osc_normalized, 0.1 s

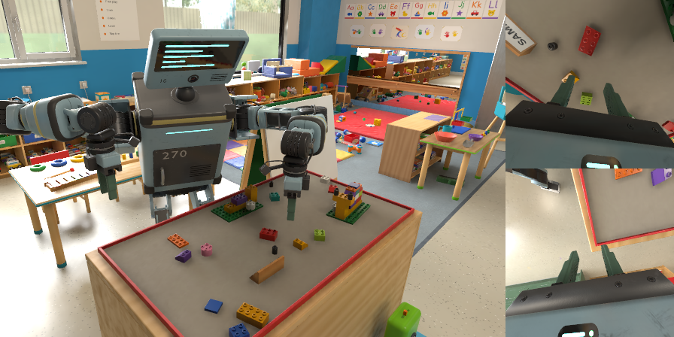R 449 -289 168, 1 0 -100, 92 39 0, 42. L 604 202 97, 0 0 -100, -86 52 0, 54. Base. Camera 1383 -243 598, -85 35 -38, 37 93 2

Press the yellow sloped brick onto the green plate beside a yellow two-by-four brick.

[0.000, 0.000, 0.000, 0.000, 0.000, 0.000, 0.23, 0.052, 0.007, -0.015, -0.001, 0.007, 0.212, 0.01, 0.000, 0.000, 0.000]
